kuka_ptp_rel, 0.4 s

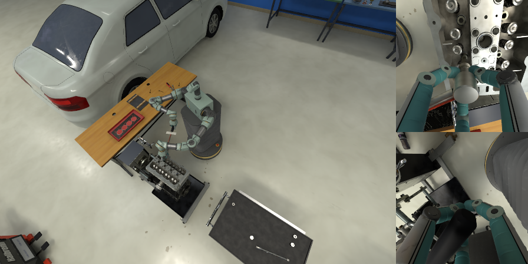R joints 90 25 -95 137 115 -113 16, 356 -87 887, 17 -4 -98, -67 73 -15, 1, tips 0 -2 144, 9 7 147, -9 7 147. L joints 93 26 -84 70 118 -112 -59, 649 194 963, 17 5 -98, 74 66 16, 15, tips 0 21 146, 12 -5 145, -12 -6 145. Torso joints 321. Base. Camera 650 961 2515, -25 -43 -87, -78 62 -9

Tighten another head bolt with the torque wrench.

R: PTP_REL {A1 2.64, A2 2.46, A3 1.63, A4 0.03, A5 3.11, A6 0.18, A7 -4.38}
R: GRIP(0.0)
R: SET_thumb({thumb_x 0.0, thumb_y -6.5, thumb_z 3.1})
L: PTP_REL {A1 1.50, A2 -0.57, A3 -0.55, A4 -0.90, A5 1.98, A6 -1.40, A7 2.22}
L: GRIP(25.8)
